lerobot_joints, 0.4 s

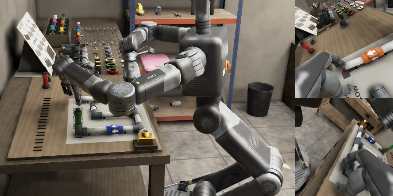R joints 95 15 -90 109 107 -57 -29, 301 99 899, -2 -1 -100, -46 89 0, 42, tips 15 18 124, 24 75 125, 8 74 125, -10 40 66, -21 39 60. L joints 74 57 -60 87 107 -76 -34, 506 259 897, -17 -10 -98, -47 89 -1, 42, tips 15 -18 124, 22 -74 125, 6 -76 126, -10 -40 66, -21 -39 60. Torso joints 222. Base. Camera -215 1700 1571, 26 -89 -38, -96 -29 2
{"right_j1.pos": 95.4, "right_j2.pos": 15.2, "right_j3.pos": -89.7, "right_j4.pos": 108.7, "right_j5.pos": 107.0, "right_j6.pos": -57.2, "right_j7.pos": -28.5, "right_grip.pos": 43, "right_thumb_x.pos": 15.1, "right_thumb_y.pos": 18.2, "right_thumb_z.pos": 124.3, "right_index_x.pos": 23.8, "right_index_y.pos": 75.2, "right_index_z.pos": 125.2, "right_middle_x.pos": 8.0, "right_middle_y.pos": 74.4, "right_middle_z.pos": 125.0, "right_ring_x.pos": -9.6, "right_ring_y.pos": 40.2, "right_ring_z.pos": 66.0, "right_little_x.pos": -21.3, "right_little_y.pos": 39.1, "right_little_z.pos": 59.6, "left_j1.pos": 74.1, "left_j2.pos": 56.8, "left_j3.pos": -59.6, "left_j4.pos": 86.9, "left_j5.pos": 107.4, "left_j6.pos": -75.8, "left_j7.pos": -33.8, "left_grip.pos": 43, "left_thumb_x.pos": 14.9, "left_thumb_y.pos": -18.4, "left_thumb_z.pos": 124.5, "left_index_x.pos": 22.1, "left_index_y.pos": -74.2, "left_index_z.pos": 125.2, "left_middle_x.pos": 6.4, "left_middle_y.pos": -75.8, "left_middle_z.pos": 125.6, "left_ring_x.pos": -9.6, "left_ring_y.pos": -40.3, "left_ring_z.pos": 65.8, "left_little_x.pos": -21.0, "left_little_y.pos": -39.0, "left_little_z.pos": 59.8, "t1.pos": 222.3, "forward.pos": 0.0, "left.pos": 0.0, "turn_left.pos": 0.0}

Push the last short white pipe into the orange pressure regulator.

{"right_j1.pos": 95.6, "right_j2.pos": 15.0, "right_j3.pos": -90.0, "right_j4.pos": 108.0, "right_j5.pos": 105.6, "right_j6.pos": -56.3, "right_j7.pos": -27.5, "right_grip.pos": 45, "right_thumb_x.pos": 15.2, "right_thumb_y.pos": 18.3, "right_thumb_z.pos": 124.3, "right_index_x.pos": 23.7, "right_index_y.pos": 75.2, "right_index_z.pos": 125.2, "right_middle_x.pos": -0.2, "right_middle_y.pos": 77.1, "right_middle_z.pos": 125.9, "right_ring_x.pos": -9.6, "right_ring_y.pos": 40.2, "right_ring_z.pos": 66.1, "right_little_x.pos": -21.1, "right_little_y.pos": 39.1, "right_little_z.pos": 59.7, "left_j1.pos": 73.4, "left_j2.pos": 57.1, "left_j3.pos": -59.8, "left_j4.pos": 88.9, "left_j5.pos": 107.9, "left_j6.pos": -76.4, "left_j7.pos": -34.2, "left_grip.pos": 42, "left_thumb_x.pos": 14.8, "left_thumb_y.pos": -17.6, "left_thumb_z.pos": 124.4, "left_index_x.pos": 29.9, "left_index_y.pos": -72.6, "left_index_z.pos": 125.1, "left_middle_x.pos": 6.4, "left_middle_y.pos": -75.7, "left_middle_z.pos": 125.5, "left_ring_x.pos": -9.9, "left_ring_y.pos": -40.2, "left_ring_z.pos": 65.4, "left_little_x.pos": -20.7, "left_little_y.pos": -38.9, "left_little_z.pos": 59.8, "t1.pos": 222.1, "forward.pos": -0.1, "left.pos": 0.1, "turn_left.pos": 0.0}
